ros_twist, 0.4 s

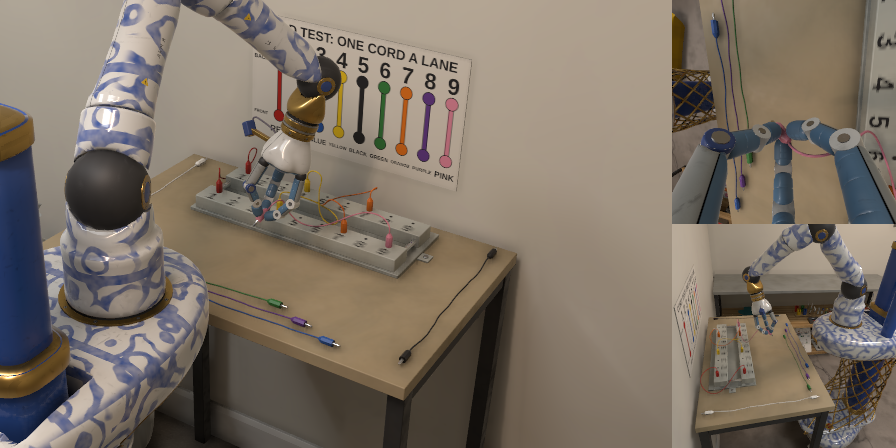R 437 -18 105, -26 24 -94, 76 -54 -35, 7, tips 0 -12 144, 11 5 144, -10 5 144. Base. Camera -867 -802 940, 78 39 -49, 47 -88 5

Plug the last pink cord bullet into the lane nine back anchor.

twist: {linear: {x: 0.041, y: -0.208, z: 0.013}, angular: {x: -0.15, y: -0.61, z: 0.99}}
gripper: {position: 0.004}
thumb: {thumb_x: 0.000, thumb_y: 0.000, thumb_z: 0.000}
index: {index_x: 0.000, index_y: 0.000, index_z: 0.000}
middle: {middle_x: 0.000, middle_y: 0.000, middle_z: 0.000}
cmd_vel: {linear: {x: 0.000, y: 0.000}, angular: {z: 0.000}}
